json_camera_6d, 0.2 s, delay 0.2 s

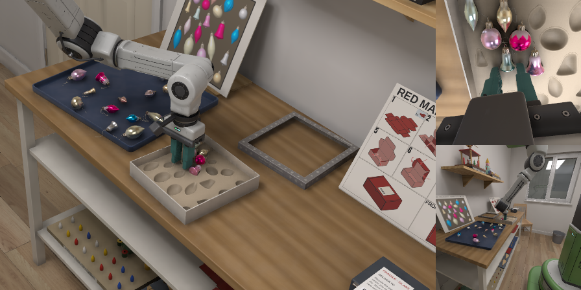R -91 38 1729, -8 81 58, 79 41 -46, 26. Base. Camera 1087, 9 -81 -59
{"arm": {"position": [-0.091, 0.038, 1.729], "rotation": [0.612, -0.419, 0.671, 0.786, 0.413, -0.460], "gripper": 0.026}, "base": [0.000, 0.000, 0.000]}

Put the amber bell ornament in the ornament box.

{"arm": {"position": [-0.090, 0.016, 1.715], "rotation": [0.612, -0.419, 0.671, 0.786, 0.413, -0.460], "gripper": 0.026}, "base": [0.000, 0.000, 0.000]}
